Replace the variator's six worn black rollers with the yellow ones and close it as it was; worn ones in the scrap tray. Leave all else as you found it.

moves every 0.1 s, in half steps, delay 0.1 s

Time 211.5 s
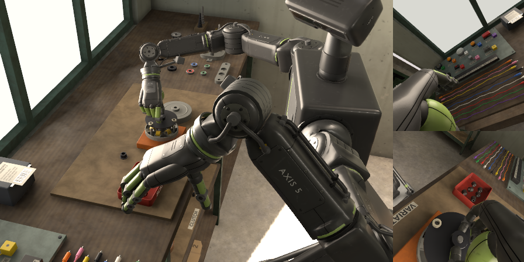C536 R469720564516599498492500400013t517527607i517565608m506545563r490542556l478542551e533663599 L486631381499600500599501486096t515512623i521394624m504394625r487393622l472396602e559633349

R502510500
hold
hold
hold
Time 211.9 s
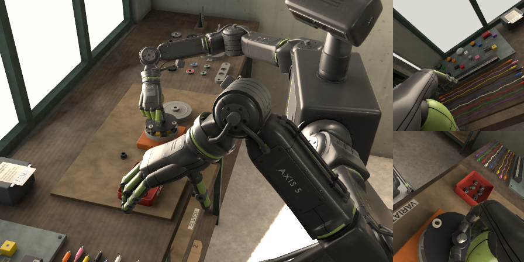C536 R469723563516599498492500400013t517527607i517565608m506545563r490542556l478542551e533664599 L486631381499600500599501486096t515512623i521394624m504394625r487393622l472396602e559633349

R502500502
R502504502
R502508500498498500500
R502510500
R502508500
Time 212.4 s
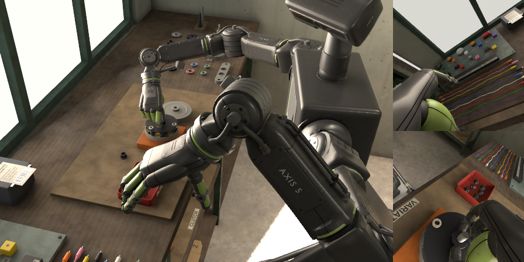C536 R469725564516599498492499400013t517527607i517565608m506545563r490542556l478542551e533665598 L486631381499600500599501486096t515512623i521394624m504394625r487393622l472396602e559633349

R502506500
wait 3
R502498500t499505498i501493497
Rt500499500i500499500
Rt500498500i500502500
Rt500495501i500504500
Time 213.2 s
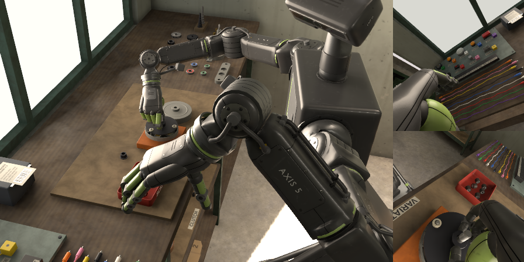C536 R470726563516599498492499400013t517527607i517565608m506545563r490542556l478542551e533666598 L486631381499600500599501486096t515512623i521394624m504394625r487393622l472396602e559633349

Rt499492499i499509499m500499503r500499502l500499501
Rm500499507r500497503l501497503
Rt499495499m500499509r500499506l501498505
Rt499500500i500501500
